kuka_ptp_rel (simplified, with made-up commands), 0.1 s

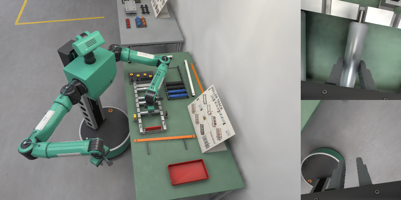R joints 95 80 -83 109 -85 100 -149, 489 -479 192, 0 0 -100, -2 -100 0, 22. L joints 78 29 -87 109 79 -91 118, 510 62 44, 0 0 -100, 62 -79 0, 29. Torso joints 603. Base. Camera 908 -718 1350, -28 54 -80, 87 49 3

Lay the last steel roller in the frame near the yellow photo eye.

L: PTP_REL {A1 -0.11, A2 0.13, A3 0.08, A4 -0.05, A5 0.03, A6 0.18, A7 -0.20}
L: GRIP(44.2)
